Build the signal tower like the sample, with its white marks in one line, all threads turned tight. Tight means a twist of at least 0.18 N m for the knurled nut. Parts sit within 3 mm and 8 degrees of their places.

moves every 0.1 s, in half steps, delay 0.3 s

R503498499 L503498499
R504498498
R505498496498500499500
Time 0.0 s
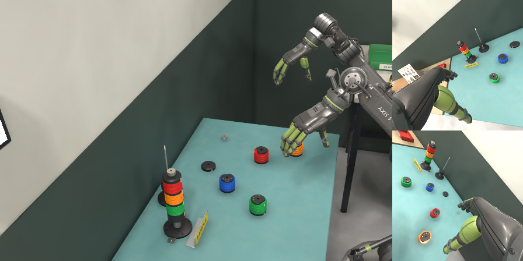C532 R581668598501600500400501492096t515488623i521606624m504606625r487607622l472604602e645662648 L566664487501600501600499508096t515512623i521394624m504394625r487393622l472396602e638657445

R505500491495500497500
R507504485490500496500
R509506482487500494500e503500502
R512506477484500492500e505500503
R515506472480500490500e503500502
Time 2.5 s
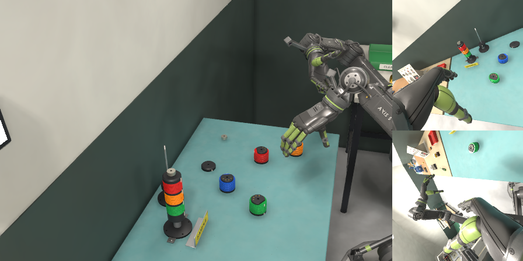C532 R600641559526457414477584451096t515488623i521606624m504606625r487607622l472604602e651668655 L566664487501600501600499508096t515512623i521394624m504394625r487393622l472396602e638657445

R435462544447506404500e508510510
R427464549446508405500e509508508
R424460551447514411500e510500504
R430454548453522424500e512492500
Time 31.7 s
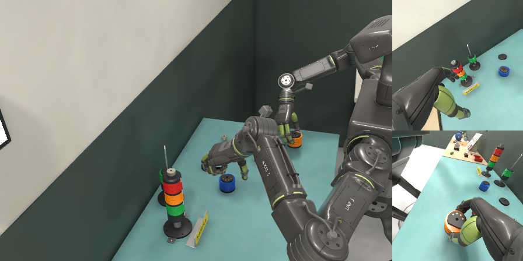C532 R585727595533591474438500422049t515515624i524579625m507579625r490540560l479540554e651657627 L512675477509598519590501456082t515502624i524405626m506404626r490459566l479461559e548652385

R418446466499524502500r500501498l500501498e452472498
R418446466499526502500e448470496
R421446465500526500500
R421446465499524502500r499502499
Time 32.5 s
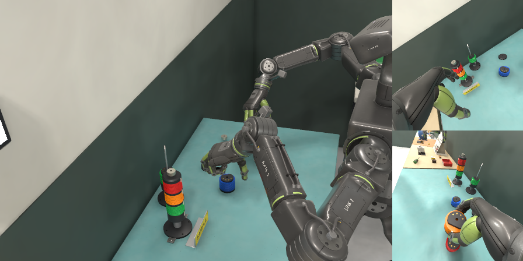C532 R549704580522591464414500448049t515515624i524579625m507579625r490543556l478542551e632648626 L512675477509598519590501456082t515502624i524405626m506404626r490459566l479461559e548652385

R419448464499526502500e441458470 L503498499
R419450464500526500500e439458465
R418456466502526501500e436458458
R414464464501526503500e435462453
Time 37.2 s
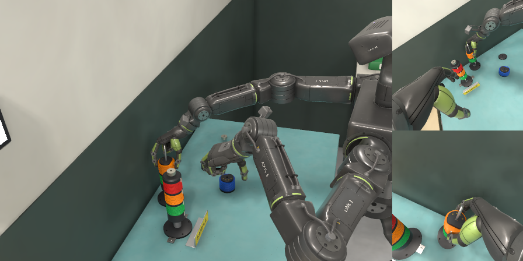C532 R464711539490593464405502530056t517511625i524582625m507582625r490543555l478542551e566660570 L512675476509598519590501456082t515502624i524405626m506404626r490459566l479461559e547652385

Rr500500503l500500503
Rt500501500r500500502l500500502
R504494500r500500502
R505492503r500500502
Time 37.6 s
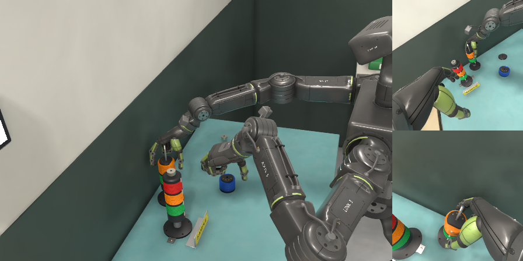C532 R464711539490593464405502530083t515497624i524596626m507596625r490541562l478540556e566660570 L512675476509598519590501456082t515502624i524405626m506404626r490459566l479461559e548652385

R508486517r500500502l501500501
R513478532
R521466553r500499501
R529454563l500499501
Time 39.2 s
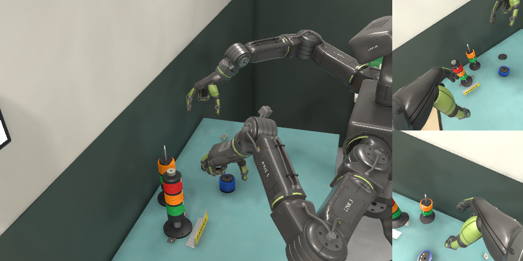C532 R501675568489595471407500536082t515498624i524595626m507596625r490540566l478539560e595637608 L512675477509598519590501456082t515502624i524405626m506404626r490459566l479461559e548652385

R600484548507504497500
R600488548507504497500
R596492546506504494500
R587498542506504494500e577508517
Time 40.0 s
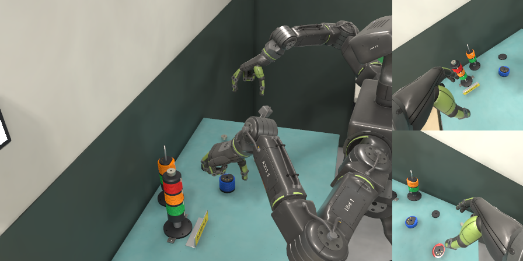C532 R541670588490598481410499544082t515498624i524595626m507596625r490540566l478539560e632637624 L512675477509598519590501456082t515502624i524405626m506404626r490459566l479461559e548652385

hold
hold
B500500499
B499497491
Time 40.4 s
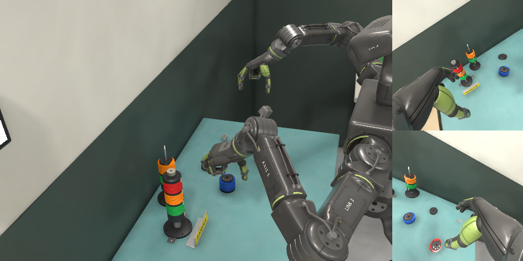C532 R545670590490598482410499544082t515498624i524595626m507596625r490540566l478539560e638638625 L512675477509598519590501456082t515502624i524405626m506404626r490459566l479461559e548652385

B497491476
B496485459
B494481445
B493478437
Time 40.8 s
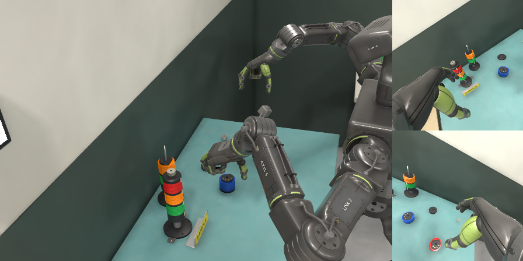C532 R547670591490598482411500546082t515498624i524595626m507596625r490540566l478539560e639638625 L512675479509598519589501454082t515502624i524405626m506404626r490459566l479461559e547652386

B492476434
B492477435
B493480442
B495484453
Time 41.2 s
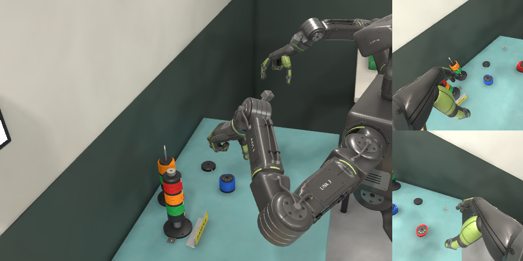C532 R572670611487598484420500560082t515498624i524595626m507596625r490540566l478539560e666638627 L518675506512598517580501440082t515502624i524405626m506404626r490459566l479461559e537652406

B497489468
B498495485
hold
hold
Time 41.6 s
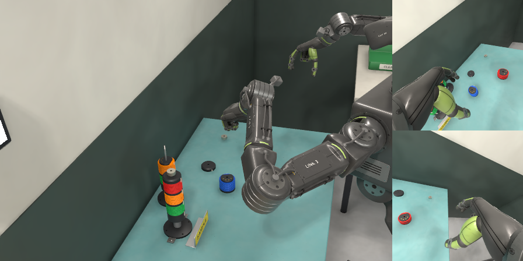C532 R598670624484598486431499572082t515498624i524595626m507596625r490540566l478539560e695638625 L528674529515598515569501428082t515502624i524405626m506404626r490459566l479461559e530652429

hold
hold
hold
hold
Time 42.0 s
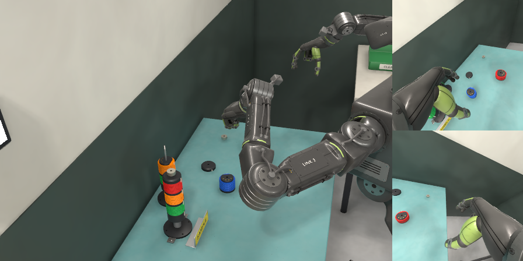C532 R599670624485598486432500573082t515498624i524595626m507596625r490540566l478539560e699638624 L528675530515598515568501427082t515502624i524405626m506404626r490459566l479461559e529652432

hold
hold
L503498507500506500500t500504500i500496500m500496500
L508498517499514502500
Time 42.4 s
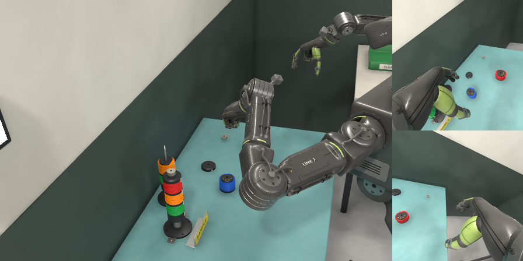C532 R600670625485598486432500573082t515498624i524595626m507596625r490540566l478539560e699638624 L528675531515598515568501427082t515502624i524405626m506404626r490459566l479461559e529652432

L514498530499522502500
L518498539499528502500
L519500545498534503500
L521502546498536503500
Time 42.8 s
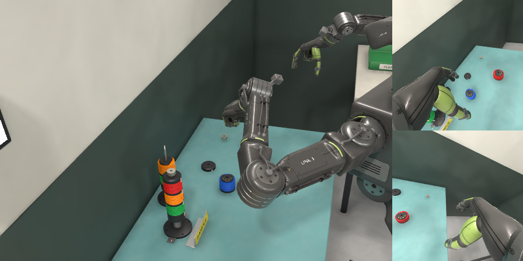C532 R600670624485598486432500573082t515498624i524595626m507596625r490540566l478539560e699638624 L529675533515598513563501422089t515506624i524401626m506401626r490459566l479461559e528652434

L521510546498536503500
L521516546500536504500
L520526548500536504500
L520534548501536503500
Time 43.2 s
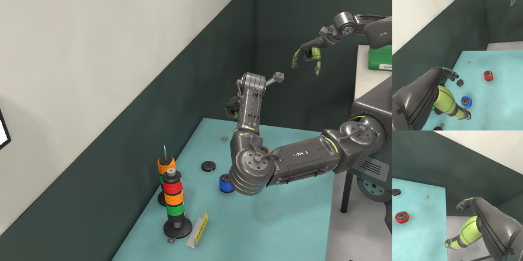C532 R600670625485598486432500573082t515498624i524595626m507596625r490540566l478539560e699638624 L533675543516598508541500409090t515506624i524401626m506401626r490459566l479461559e524649443

L521540546501536503500
L519542545500536504500e487502548
L521542546500536504500
L521542546501536503500
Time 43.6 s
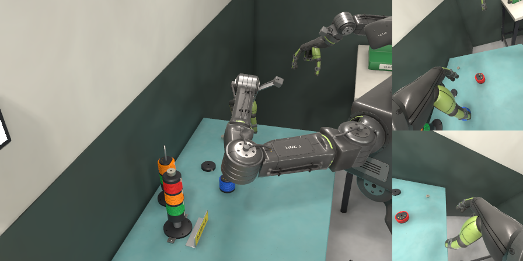C532 R600670625485598486432500573082t515498624i524595626m507596625r490540566l478539560e699638624 L537682554515599503514500401090t515506624i524401626m506401626r490459566l479461559e520649453

L521544546501536503500
L518544547502534504500
L520544548502536504500
L521544546502536504500
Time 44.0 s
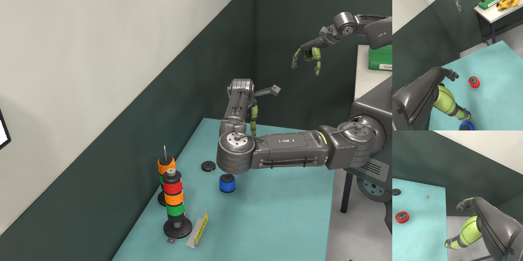C532 R600670625485598486432500573082t515498624i524595626m507596625r490540566l478539560e699638624 L541692564513599498487500401090t515506624i524401626m506401626r490459566l479461559e517651465

L519548545502536504500
L519550545502536504500
L519554545502536504500
L520556543502536504500
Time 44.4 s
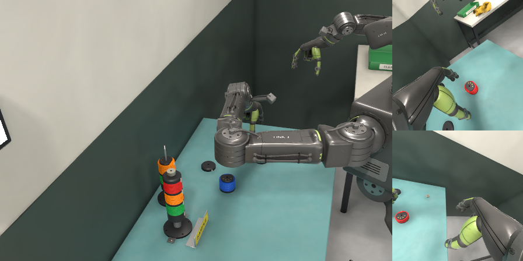C532 R600670625485598486432500573082t515498624i524595626m507596625r490540566l478539560e699638624 L545703575509600496461500408090t515506624i524401626m506401626r490459566l479461559e516656479

L519554542502534504500
L518550539502530504500e520528559
L514538527503522502500e517520545
L508524517503516502500
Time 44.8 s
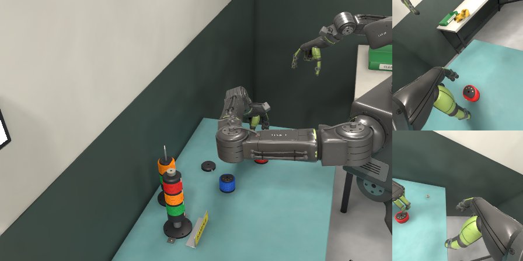C532 R600670625485598486432500573082t515498624i524595626m507596625r490540566l478539560e699638624 L549715585506600495437500422090t515506624i524401626m506401626r490459566l479461559e518663493

L503510507502508501500
L503500499
hold
L499498497
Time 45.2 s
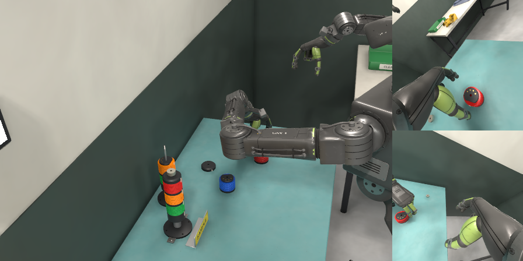C532 R600670625484598486432500573082t515498624i524595626m507596625r490540566l478539560e699638624 L552723591504600496426500433090t515506624i524401626m506401626r490459566l479461559e521668503

L499500497t500495500i500505500m500504500
L499510494
L499524490t500495500m500504500
L502540485t500496500i500504500m500505500
L503552483t500493501i500503500m500503500r500500499
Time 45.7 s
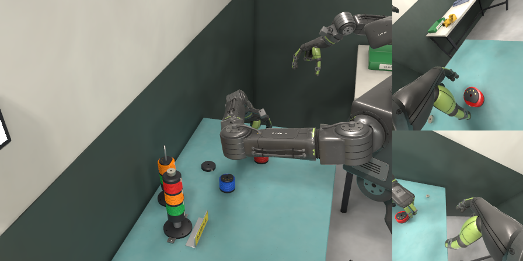C532 R600670625484598486432500573082t515498624i524595626m507596625r490540566l478539560e699638624 L552723591504600496426500433088t515505624i524402626m506401626r490459566l479461559e521669504

L504548486t500498500m500503500r500501500
L504538490t500490500i500504500m500504499r500500499l500500499
L503528495t500501500i500500499m500501500r500501500l500500501e502508504
L501520498t500502500i500499500r499500500
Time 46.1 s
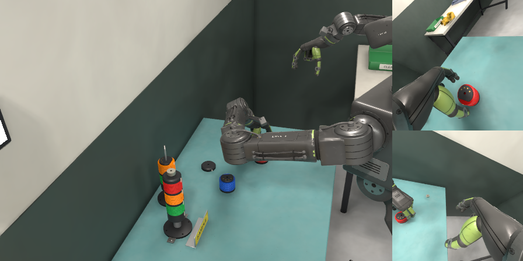C532 R600670625484598486432500573082t515498624i524595626m507596625r490540566l478539560e699638624 L552732588504600496426500433076t515499625i524408626m506407626r490459566l479461559e521673502

L500510500r500500501l500500501
hold
hold
hold
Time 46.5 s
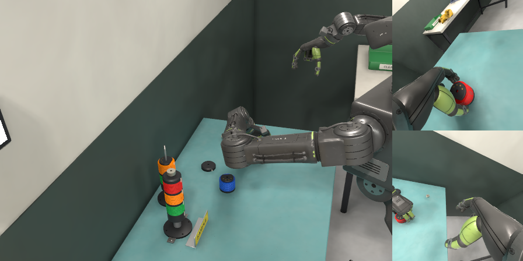C532 R600670625485598486432500573082t515498624i524595626m507596625r490540566l478539560e699638624 L552739588503600496426500433071t515495625i524409625m506409625r490460566l479461560e522676502

Lt500497500i500504500m500505500
hold
Li500504500m500505500
Lt500497500i500504500m500505500
Li500504500m500505500
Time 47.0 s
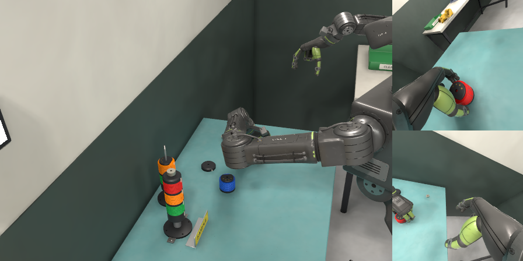C532 R600670625484598486432500573082t515498624i524595626m507596625r490540566l478539560e699638624 L552739588503600496426500433071t515496625i524410626m506411626r490460567l479461560e522676502

Lt500497500i500504500m500505500
Lt500497500i500504500m500505500
Li500505500m500505500
Lt500497500i500505500m500505500
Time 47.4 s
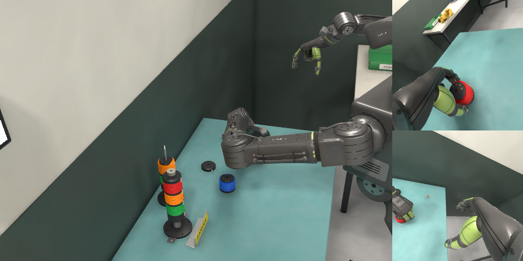C532 R600670625484598486432500573082t515498624i524595626m507596625r490540566l478539560e699638624 L552739588503600496426500433062t515493625i524415626m506417626r490460567l479461560e522676502

Lt499497500i500505500m500505500
Lt499496500i500505500m500506500
Lt500501500i500505500m500500499
Li500501500m500501500
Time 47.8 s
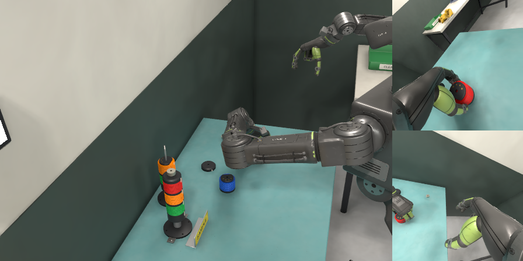C532 R600670625484598486432500573082t515498624i524595626m507596625r490540566l478539560e699638624 L552739588503600496426500433054t516490625i524420626m506422626r490460567l479461560e522676502

Lt501488499i500504499m500506498r500500498l500500498
Lt501476497i499509498m500511497r500500497
Lt502469494i499513497m500514495l501500497
L499488497r500500497l501499497
L499472497t502469494i499515497m500516495r500500497
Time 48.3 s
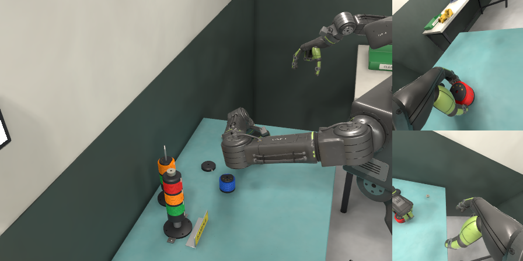C532 R600670625484598486432500573082t515498624i524595626m507596625r490540566l478539560e699638624 L552739588503600496426500433052t515491625i524423626m506425625r490460566l479461560e522676502

L498448496500498500500t502470494i498516497r500500497l501500498
L495426492500494500500r500500497l500500498
L485412486500486500500r500500497l500500498
L473404476500474500500e481448458
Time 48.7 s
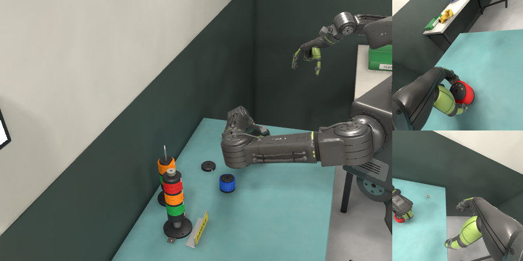C532 R600670625484598486432500573082t515498624i524595626m507596625r490540566l478539560e699638624 L552737588503600497426500433049t515488624i524424625m506425625r490460562l479460556e522675502

L464404471500466500500r500499497l500499498e481440451
L461406469500464500500
L462410467498464499500
L461404469500462500500r499499499l500499499
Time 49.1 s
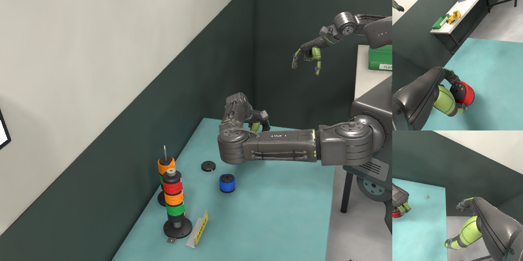C532 R600670625484598486432500573082t515498624i524595626m507596625r490540566l478539560e699638624 L549719585504600497434500425049t515489625i524424625m506426625r490460559l479460554e518666496

L462410470500462500500
L462412470500462500500e500454458
L462420470500464500500r500499499l500500499e502458459
L461434469500464500500
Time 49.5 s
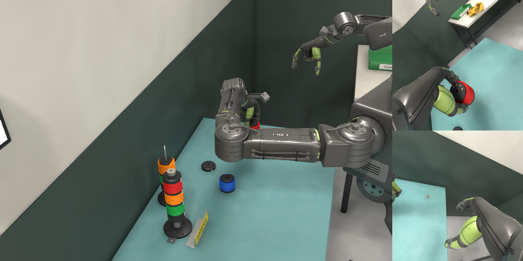C532 R600670625484598486432500573082t515498624i524595626m507596625r490540566l478539560e699638624 L540699579505600498457500410049t515489625i524424625m506426625r490459557l479459552e516655484

L461454469500462500500
L462470470500462500500
L462484470500464500500
L462492470500464500500
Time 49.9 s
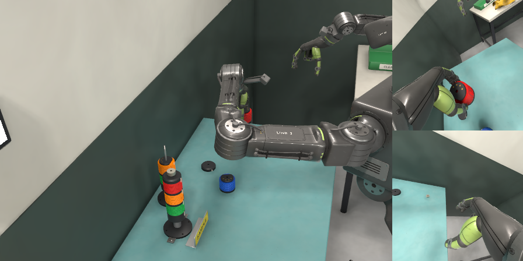C532 R600670625484598486432500573082t515498624i524595626m507596625r490540566l478539560e699638624 L532682572505600499484500401049t515489625i524424625m506426625r490458556l478458551e516647474

L461496471500462500500
L462500470500462500500
L461498469500464500500
L462496470500464500500e506494475
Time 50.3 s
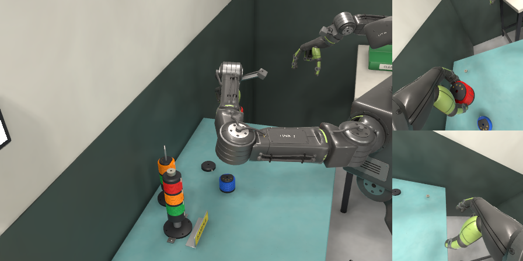C532 R600670625485598486432500573082t515498624i524595626m507596625r490540566l478539560e699638624 L523678566505600501512500401049t515489625i524424625m506426625r490458556l478459551e517645467

L462498470500462500500e506492478
L462498470499462502500
L462498470499464502500
L462496470500464500500
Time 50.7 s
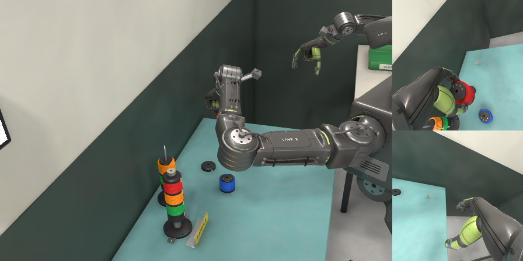C532 R600670625485598486432500573082t515498624i524595626m507596625r490540566l478539560e699638624 L514678560505600503540500408049t515489625i524424625m506426625r490458556l478459551e518645460

L462498470500462500500
L462498470500462500500
L464498471500464500500
L462498470499464502500
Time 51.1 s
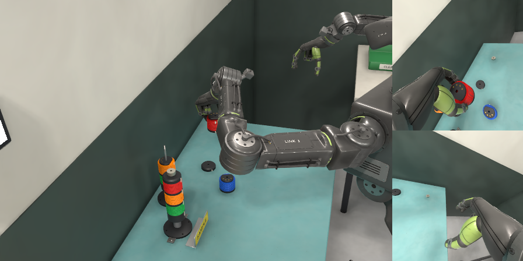C532 R600670625485598486432500573082t515498624i524595626m507596625r490540566l478539560e699638624 L505678553504600504564500423049t515489625i524424625m506426625r490458556l478459551e519645456

L462498470499462502500
L461496471500462500500
L461496471500464500500
L464498471500464500500e501490503
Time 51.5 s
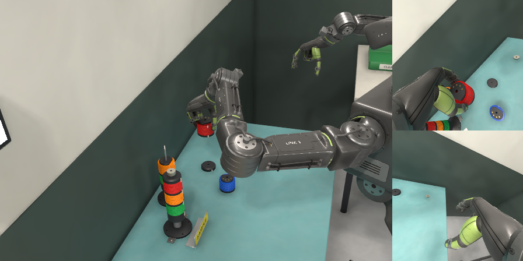C532 R600670625485598486432500573082t515498624i524595626m507596625r490540566l478539560e699638624 L497678547503600504583500444049t515489625i524424625m506426625r490458556l478459551e520645455

L464498471499462502500
L464496471499462502500
L462498470500464500500
L464498471500464500500
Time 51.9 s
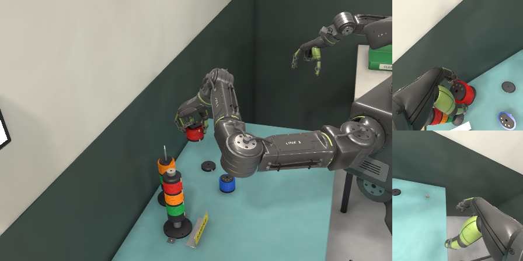C532 R600670625485598486432500573082t515498624i524595626m507596625r490540566l478539560e699638624 L488679540502600505595499469049t515489625i524424625m506426625r490458556l478459551e520645454

L464498471500464500500
L464498471500464500500
L463496472499464502500
L465496473499464502500
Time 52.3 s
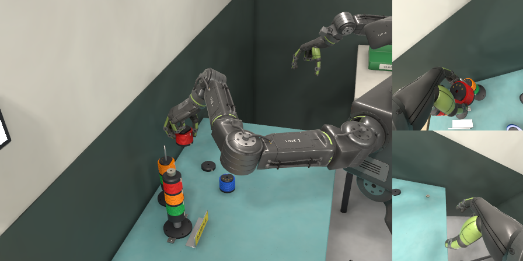C532 R600670625485598486432500573082t515498624i524595626m507596625r490540566l478539560e699638624 L479678534501600505600500497049t515489625i524424625m506426625r490458556l478459551e520644456

L473496476500470500500
L482498484500480500500
L490498489499490502500
L499498494499496502500
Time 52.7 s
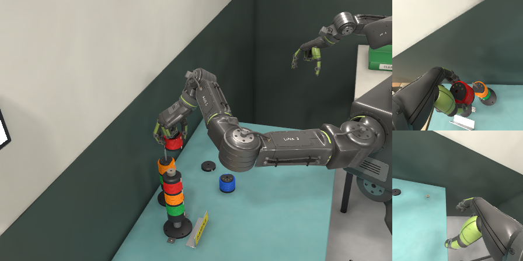C532 R600670625485598486432500573082t515498624i524595626m507596625r490540566l478539560e699638624 L470678528499600505597500525049t515489625i524424625m506426625r490458556l478459551e519644459

hold
hold
L502496501
hold
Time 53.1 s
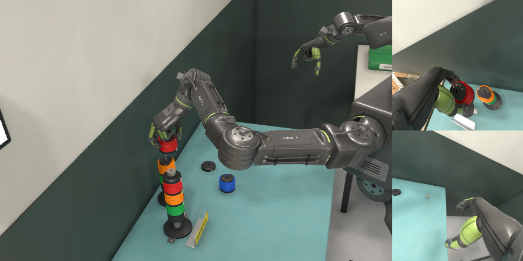C532 R600670624485598486432500573082t515498624i524595626m507596625r490540566l478539560e699638624 L467679526498600505594500534049t515489625i524424625m506426625r490458556l478459551e519644460

hold
hold
hold
L504496500
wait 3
L495498516501500498500
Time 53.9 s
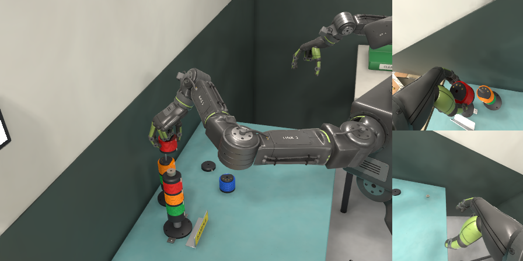C532 R600670624485598486432500573082t515498624i524595626m507596625r490540566l478539560e699638624 L467678526498600505594500534049t515489625i524424625m506426625r490458556l478459551e519644460

L487498532e496488537
L483502543
L480506544500500500500
L488518528
